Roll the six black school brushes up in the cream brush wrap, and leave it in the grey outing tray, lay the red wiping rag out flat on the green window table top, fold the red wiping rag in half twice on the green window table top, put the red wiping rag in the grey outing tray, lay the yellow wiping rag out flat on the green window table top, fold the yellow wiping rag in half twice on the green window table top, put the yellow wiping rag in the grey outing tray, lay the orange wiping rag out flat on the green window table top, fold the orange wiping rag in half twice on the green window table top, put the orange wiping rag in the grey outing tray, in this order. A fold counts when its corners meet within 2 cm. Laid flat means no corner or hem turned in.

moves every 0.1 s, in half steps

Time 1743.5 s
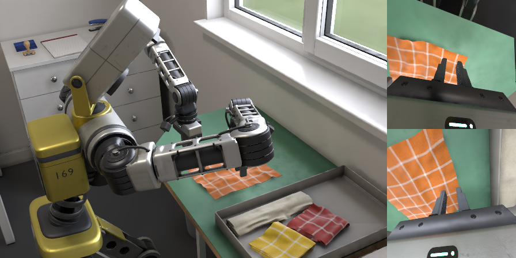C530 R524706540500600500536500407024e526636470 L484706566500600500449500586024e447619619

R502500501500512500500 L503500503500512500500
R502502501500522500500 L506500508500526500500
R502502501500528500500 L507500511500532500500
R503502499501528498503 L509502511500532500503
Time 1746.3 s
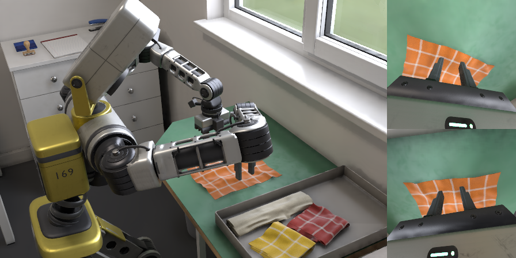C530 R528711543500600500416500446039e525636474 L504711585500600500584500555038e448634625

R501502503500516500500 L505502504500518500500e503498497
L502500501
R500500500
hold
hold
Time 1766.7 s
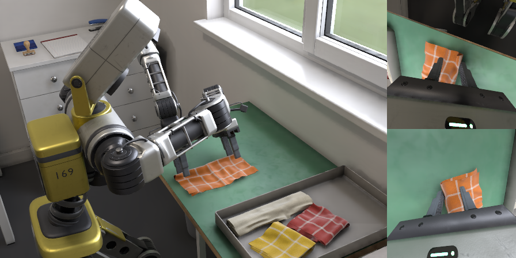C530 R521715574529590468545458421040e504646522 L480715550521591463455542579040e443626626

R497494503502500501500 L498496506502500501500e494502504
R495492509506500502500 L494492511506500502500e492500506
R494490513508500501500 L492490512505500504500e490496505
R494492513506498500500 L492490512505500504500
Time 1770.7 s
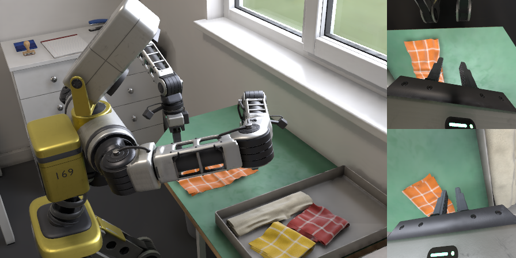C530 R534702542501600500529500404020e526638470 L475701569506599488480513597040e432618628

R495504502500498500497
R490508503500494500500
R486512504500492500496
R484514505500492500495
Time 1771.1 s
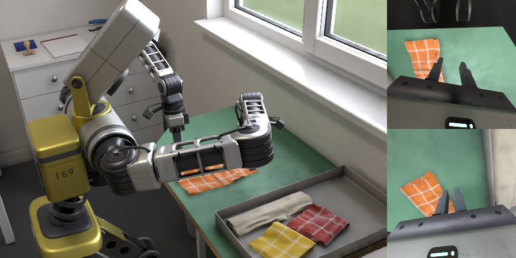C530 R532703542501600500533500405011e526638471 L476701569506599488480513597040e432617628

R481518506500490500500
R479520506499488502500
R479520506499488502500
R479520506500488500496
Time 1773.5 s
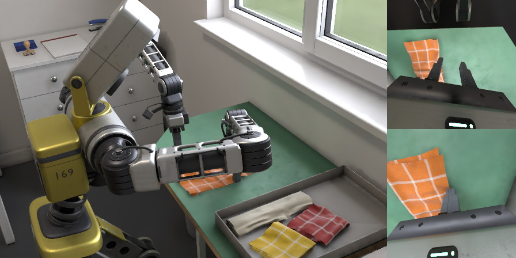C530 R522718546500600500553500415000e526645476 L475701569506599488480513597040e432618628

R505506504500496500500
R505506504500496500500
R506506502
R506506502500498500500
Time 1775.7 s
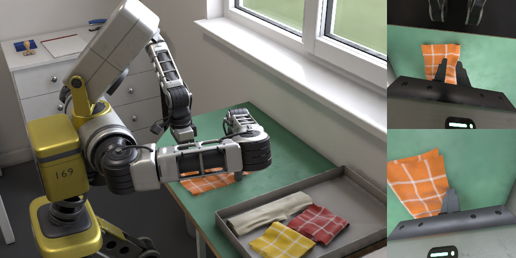C530 R523718547500600500557500418000e526646477 L482704551504600493467508594022e451614611

L517508457502494501500e534496450
L517508457501494503497
L517510457501494503500
L517510457502494501497
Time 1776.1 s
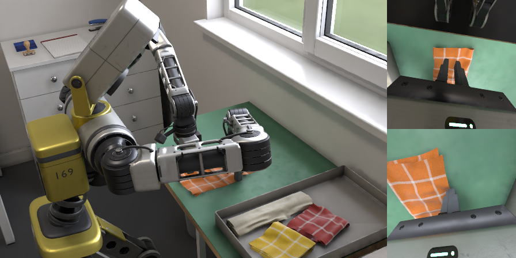C530 R523718547500600500557500418000e526646477 L485705542503600495463506593015e458614601

L514512458502494501500
L515512461502494501500
L515512463502494501500
L514514465501494503496
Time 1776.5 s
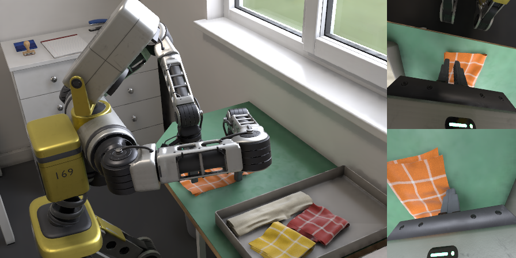C530 R523718547500600500557500418000e526646477 L488708533502600497459504591012e464616593

L513516468501492503500
L512516472502492501500
L510516476502494501500e512506464
L509516480502494501494
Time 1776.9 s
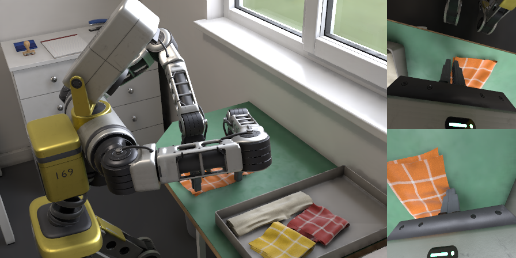C530 R523718547500600500557500418000e526646477 L491711527501600498454502589006e468619585

L508516484502494501500
L506516489501494503500
L504510495
hold
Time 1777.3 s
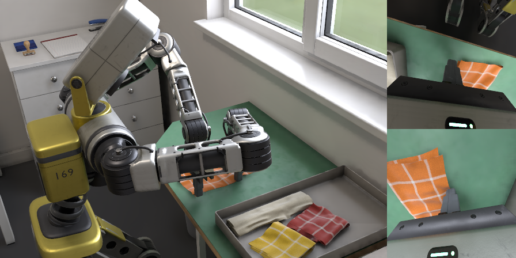C530 R523718547500600500557500418000e526646477 L492714524500600500451500587000e470621581

hold
L499508502
L500514506
L499516508
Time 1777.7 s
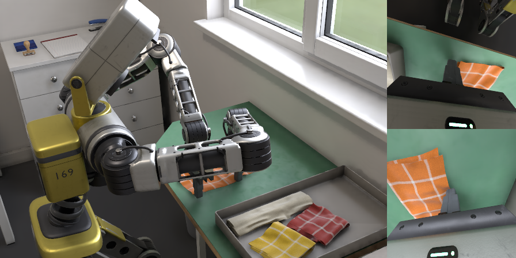C530 R523718547500600500557500418000e526646477 L492716525500600499451501587000e470621582

L497514508
L497510509
L496506511
L496504511
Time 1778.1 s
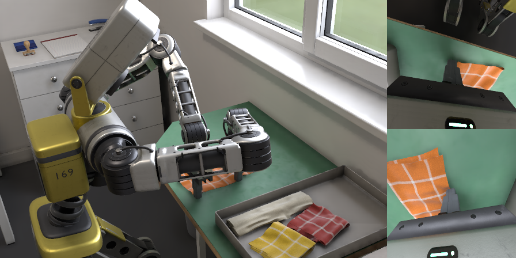C530 R523718547500600500557500418000e526646477 L491718527500600499451501587000e470622583

L497504508
L498504506
L499506502
L499506502502500501500
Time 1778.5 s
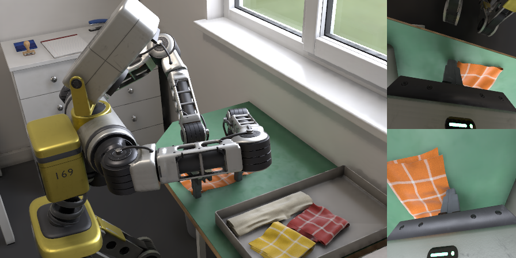C530 R523718547500600500557500418000e526646477 L491718528500600499451501587000e470622584

hold
hold
R500506500500500500500 L497506501
L496506501500502500500
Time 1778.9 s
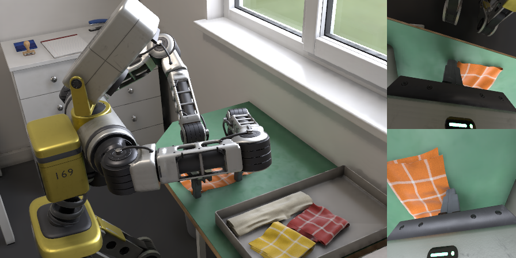C530 R523718547500600500557500418000e526646477 L490718528500600500451500587000e470622583

L494506500
L491506501499504502500
L491506501499504502500
L491506501
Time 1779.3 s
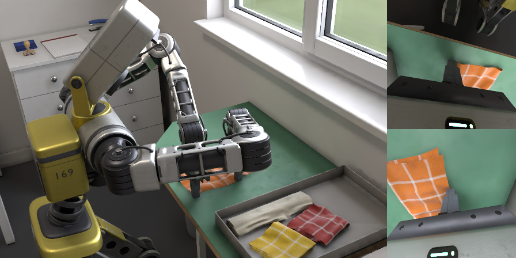C530 R523718547500600500557500418000e526646477 L489718528500600500453500588000e469622583

L492506499500502500500
L492506499500504500500
L492506499
L492506499499502502500
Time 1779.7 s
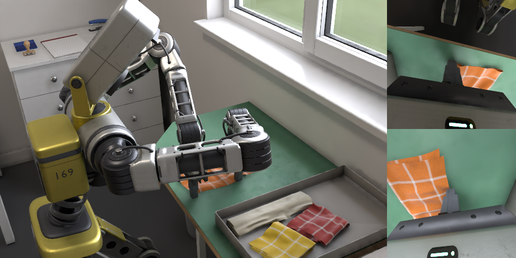C530 R523718547500600500557500418000e526646477 L488718528501600500454500589000e469621583

L494506500499502502500
hold
hold
L496506501
hold
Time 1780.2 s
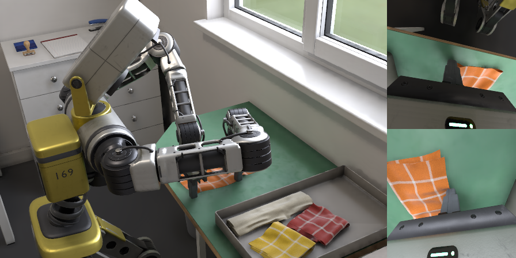C530 R523718547500600500557500418000e526646477 L488718528501600500455501589000e469621584

L494506498
L494506498
L492506497
L492506497
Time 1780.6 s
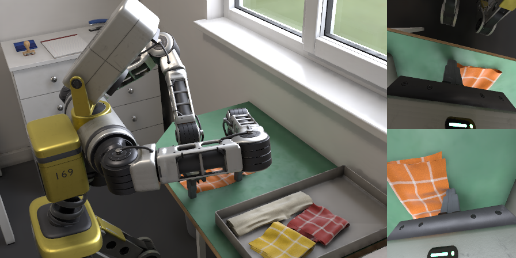C530 R523718547500600500557500418000e526646477 L487718527501600500455500589000e469621583

L493506496
hold
L494506498
L494506498
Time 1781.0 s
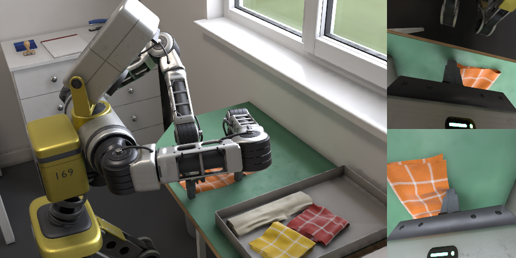C530 R523718547500600500557500418000e526646477 L486718527501600500455500589000e469621583

hold
hold
hold
L499500497
L499496497
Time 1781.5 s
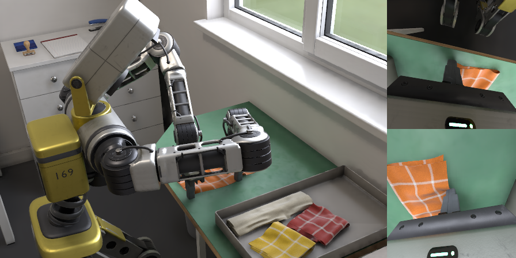C530 R523718547500600500557500418000e526646477 L486718527500600500455500589000e469621583

L502488494
L505480491
L505470491
L503464497500502500510e490480503
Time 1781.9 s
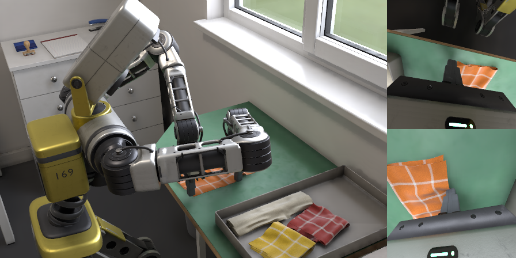C530 R523718547500600500557500418000e526646477 L486713525500600500455500589000e469619583

R500500500 L499472504500508500507e491482508
R500494500 L496486511500514500508e494492513
R503482499 L494492517500518500500e494496519
R503472497500502500510 L494490519500520500505
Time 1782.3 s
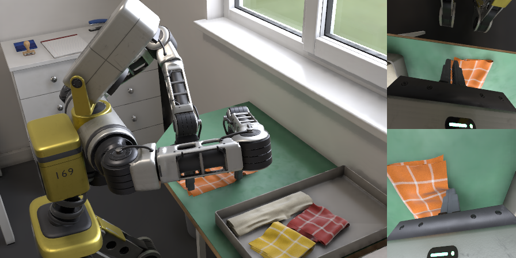C530 R523715547500600500557500418000e526645477 L486709528500600500465500594009e467617586

R502476494500510500507 L495490521500520500500
R502488494500518500500 L494492525500518500503
R504494495500522500500 L492492529500518500500
R504494495500522500507 L492492531502520501503
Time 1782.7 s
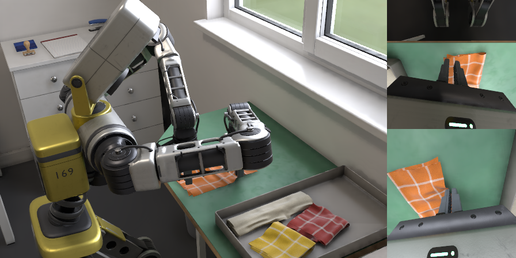C530 R524713546500600500546500411004e526643475 L484707533501600500479501598015e464616592

R504492493500522500500 L495492532502520501500
R503492492500524500510e499486491 L495492534500518500503
R503492491500524500500 L493492538500518500500
R503490491500522500504 L493494540500520500504
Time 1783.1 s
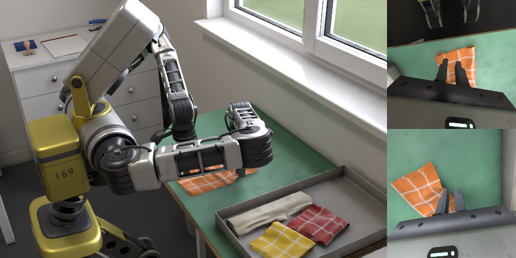C530 R524711544500600500530500405018e526641474 L483706541501600500493500600022e461616599

R504490489500522500500 L495494540500520500500
R504490489500522500503 L497496541499518502503e478498533
R504490489500522500500 L497496541502518501500e478500533
R505490487500524500504 L496496543502518501503e476502534
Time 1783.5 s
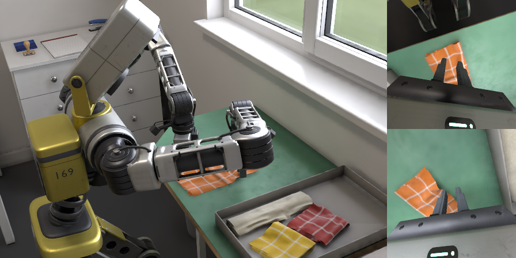C530 R525709542500600500514500401025e526639471 L482705550500600500507500600028e456616607

R503492486500524500500 L498496544500518500500e473504535
R501492485500522500504 L498496544500520500503e473504535
R501492485500522500500 L498498542500520500500e474506533
R501490485500522500503 L500498542500518500503
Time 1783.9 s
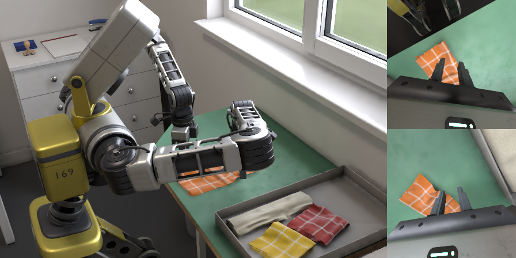C530 R526707539500600500496500400032e526638468 L481704559500600499521501598034e450617615

R499492485500522500500 L502500543502518501500
R499492485500522500504 L501500540502520501503
R499494483499524502500 L502500539500520500500
R499496485499524502503 L502500537500518500503
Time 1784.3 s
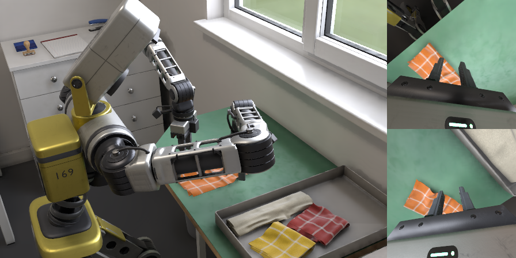C530 R525705535500600500479500402039e526637464 L482704568500600500535500594040e445619621

R498496487500522500500 L505500535500518500500
R498496487500522500504 L505500534500518500503
R496496486500522500500 L506500532500518500500
R496498488500522500503 L505502529500518500504
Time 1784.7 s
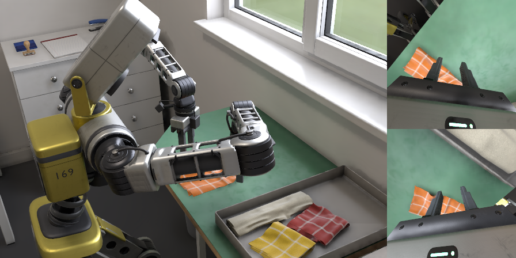C530 R525704532500600500464500407046e525637461 L483704574500600499547501588047e440621625

R498498489500522500500 L504502525500520500500
R497498490498524499504 L505502523502520501503e489498509
R497500490498524499500 L506500521502518501500
R498500493500520500500 L505500516500516500500
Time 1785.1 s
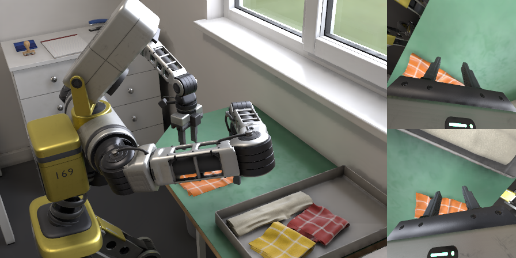C530 R524704530501600500448500414050e525636460 L484704579500600500559500581050e438622627

R499500496500512500500 L503502510500510500500
hold
R500500500 L500500500
hold
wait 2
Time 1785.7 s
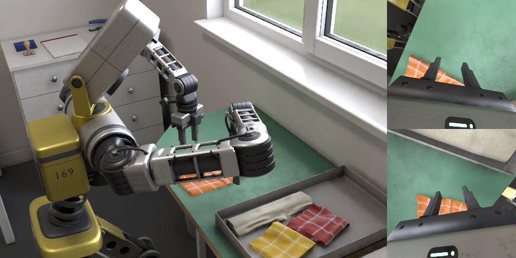C530 R524704530501600500445500416050e525636459 L484704580500600500562500579050e437623628

R496502505501506503500 L503502497497506497500
R493502508501512503503 L509502492495510496503
R489504513502514501500 L512504489495510496500
R489504515504512501500 L513504487496510494500
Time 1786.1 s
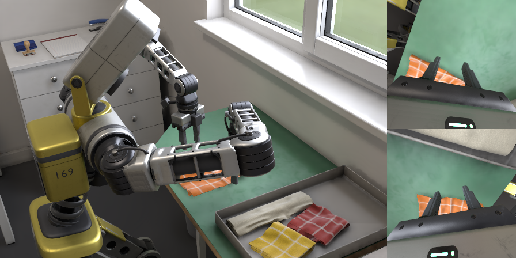C530 R523704532500600501440500420053e525636460 L485705579502600497566501575053e437624628

R486506516503512503500 L515506486496510494500
R483506518501512503503 L515506486495510496503
R483508519501512503500 L518508485495510496500
R484508522502512501500 L518508483495510496500
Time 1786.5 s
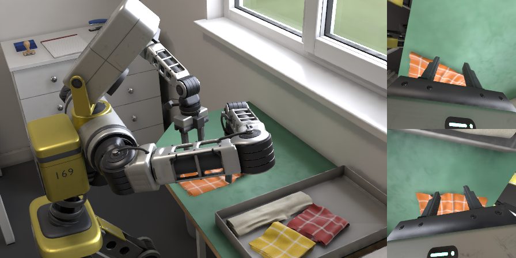C530 R520706535498600502433500426056e526637463 L489706576505600494571501570056e439626628

R484508522502514501500 L519508481495510496500
R482510521501514503504 L519508481493510496503
R481510523503512503500 L521510482494510494500
R481510523504512501500 L520510484496510494500
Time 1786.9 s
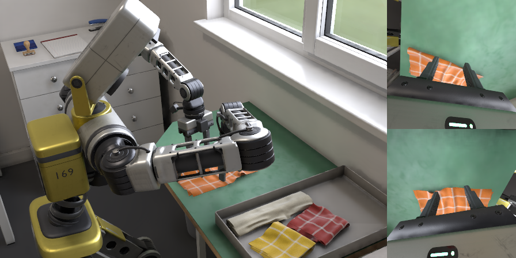C530 R516708540497600504426500433060e526638468 L493708572507599489576501564059e442628627

R482510521502512501500e500496519 L518510483495510496500
R485512520501512503503 L518510483495510496504
R487510521501512503500 L517512482495512496500
R485510520504512501500 L516510484496510494500e510506495
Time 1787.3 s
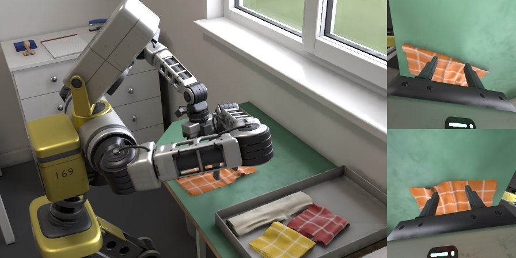C530 R512710545496600505420500440063e526638472 L497710568509598485581501558063e445631626

R488508517504512501500 L513510487496510494500e508506496
R489510513501514503503 L512508489495510496503e504508499
R492508512501514503500 L511508491495510496500
R492506510502512501500 L509506492495510496500
